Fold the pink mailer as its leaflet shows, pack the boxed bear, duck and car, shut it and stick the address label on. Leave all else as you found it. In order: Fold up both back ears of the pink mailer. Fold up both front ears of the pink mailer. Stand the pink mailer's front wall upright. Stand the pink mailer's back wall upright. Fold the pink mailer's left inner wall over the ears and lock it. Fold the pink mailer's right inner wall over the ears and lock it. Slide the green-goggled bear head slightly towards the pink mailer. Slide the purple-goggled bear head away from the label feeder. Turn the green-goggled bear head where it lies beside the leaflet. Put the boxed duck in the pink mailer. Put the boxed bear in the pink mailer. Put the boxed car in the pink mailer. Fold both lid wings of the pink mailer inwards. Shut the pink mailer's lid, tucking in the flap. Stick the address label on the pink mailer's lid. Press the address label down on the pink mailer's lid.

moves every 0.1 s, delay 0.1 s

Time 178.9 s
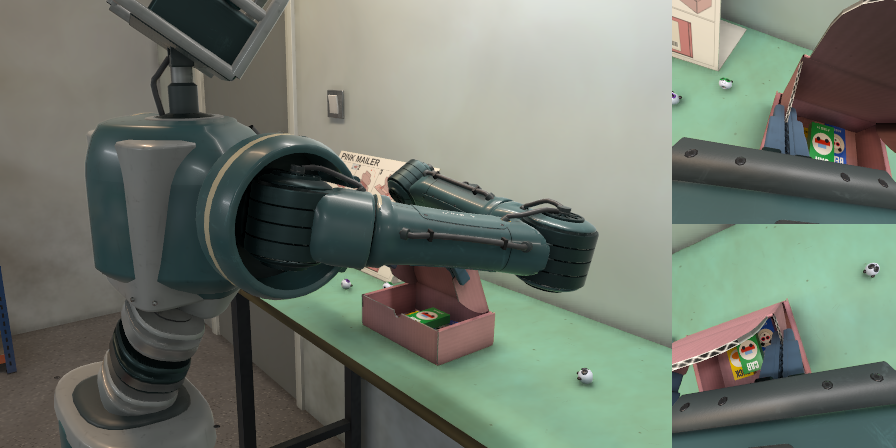C514 R553587503550580532550504413002e564548421 L528591541570548553562496421002e450548574

R491513493508499483500 L492515498511500486500
R493513494508499484500 L494514498510500487500
R496508497505500490500 L496510499506500492500
R499503499 L498504500502499497500
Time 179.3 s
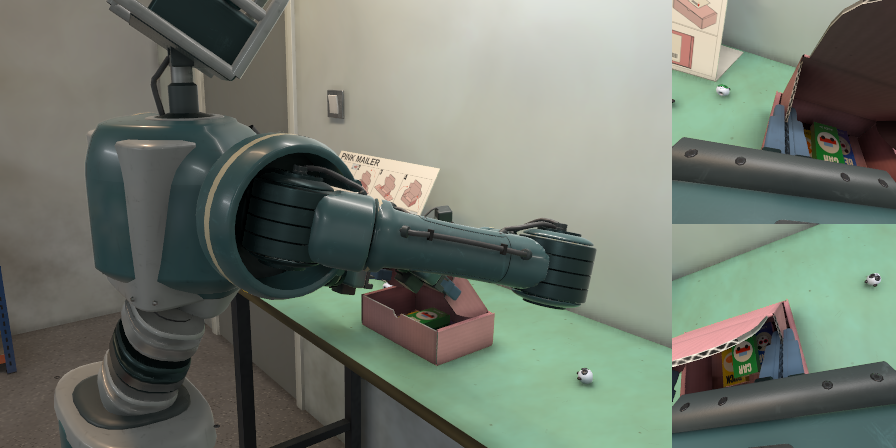C514 R550592501564564543552505415002e563553419 L526596540578526557560495420002e451556572

hold
hold
R501500499499501500514
hold
